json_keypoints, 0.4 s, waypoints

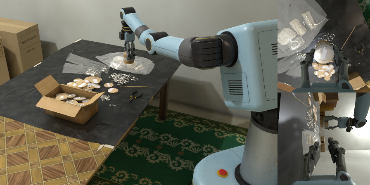R 757 72 541, 23 97 -5, 4 4 100, 31. L 780 302 544, -1 0 -100, -100 0 1, 53. Camera -774 849 1269, 81 -32 -50, -36 -93 1
{"right": {"points": [728.8, -44.8, 546.7, 756.0, 70.7, 515.4, 757.9, 72.8, 566.0]}, "left": {"points": [781.6, 301.9, 663.5, 743.5, 301.5, 544.0, 816.7, 301.6, 543.0]}}

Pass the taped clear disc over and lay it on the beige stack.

{"right": {"points": [720.7, -76.0, 549.3, 747.4, 38.0, 494.5, 749.8, 42.9, 590.9]}, "left": {"points": [767.1, 403.1, 673.5, 731.3, 397.1, 553.9, 799.8, 409.9, 553.1]}}
